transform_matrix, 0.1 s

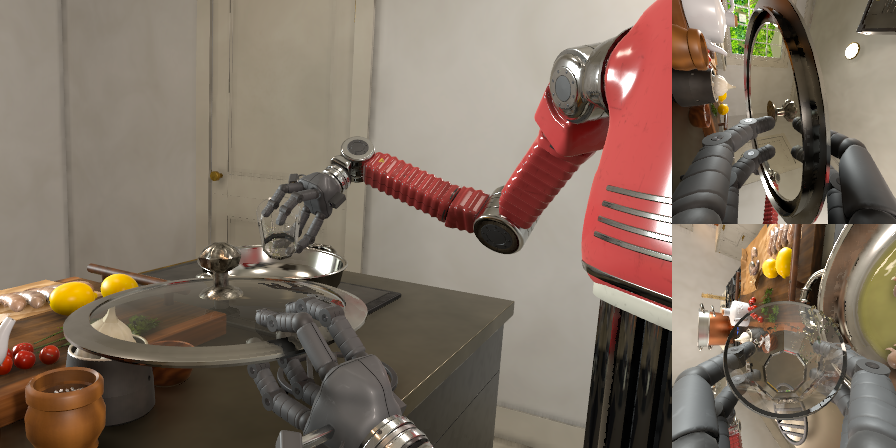R 393 -627 169, 73 39 -55, -34 -49 -80, 64, tips 19 -40 146, 18 41 146, -18 39 146, -18 -37 146. L 490 -60 174, 46 -80 39, -19 34 92, 18, tips 19 16 146, 18 -18 146, -18 -17 146, -18 17 146. Camera 589 512 379, -25 -95 -17, -97 25 4
right matrix: 0.588 -0.338 0.735 0.393 -0.776 -0.493 0.394 -0.627 0.229 -0.802 -0.552 0.169; gripper: 0.064; thumb: 0.019 -0.040 0.146; index: 0.018 0.041 0.146; middle: -0.018 0.039 0.146; ring: -0.018 -0.037 0.146
left matrix: 0.869 -0.189 0.458 0.490 0.496 0.337 -0.801 -0.060 -0.003 0.923 0.386 0.174; gripper: 0.018; thumb: 0.019 0.016 0.146; index: 0.018 -0.018 0.146; middle: -0.018 -0.017 0.146; ring: -0.018 0.017 0.146

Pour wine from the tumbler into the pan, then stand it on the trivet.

right matrix: 0.662 -0.229 0.714 0.388 -0.676 -0.593 0.437 -0.598 0.323 -0.772 -0.547 0.171; gripper: 0.049; thumb: 0.018 -0.012 0.140; index: 0.018 -0.001 0.134; middle: -0.018 -0.001 0.134; ring: -0.018 0.002 0.134
left matrix: 0.869 -0.199 0.453 0.490 0.495 0.355 -0.793 -0.060 -0.003 0.914 0.407 0.177; gripper: 0.003; thumb: 0.019 -0.008 0.132; index: 0.018 0.015 0.130; middle: -0.018 0.015 0.130; ring: -0.018 -0.017 0.128
